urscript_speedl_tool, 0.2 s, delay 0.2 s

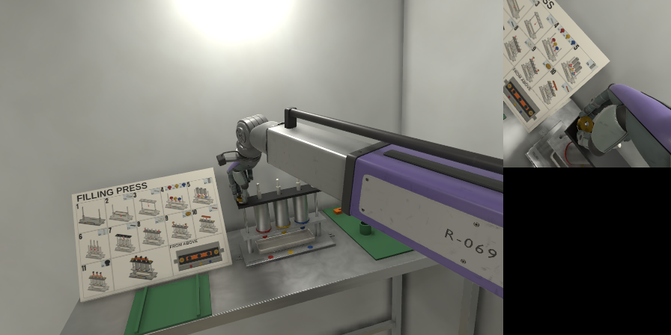R -75 310 737, -1 100 0, -45 0 89, 20, tips 12 29 121, 24 62 122, 7 66 123, -8 29 65, -17 31 57. Base. Camera 1366, -4 29 96, 99 14 0

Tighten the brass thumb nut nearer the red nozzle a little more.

speedl(in_tool([-0.004, 0.003, -0.002, -0.02, -0.02, 0.69]), a=5)
rq_move(241)
set_thumb([0.000, 0.000, 0.000])
set_index([0.000, 0.000, 0.000])
set_middle([0.000, 0.000, 0.000])
set_ring([0.000, 0.000, 0.000])
set_little([0.000, 0.000, 0.000])
set_base([0.000, 0.000, 0.00])
